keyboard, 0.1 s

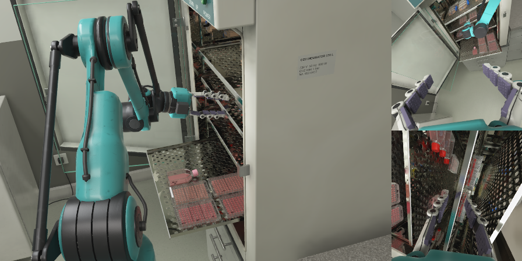R 38 547 1086, 93 26 24, 25 -97 7, 44. L -579 315 882, 66 52 54, 44 31 -84, 116. Camera 815, -4 50 86, 100 7 0

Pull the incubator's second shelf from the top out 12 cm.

R> x36
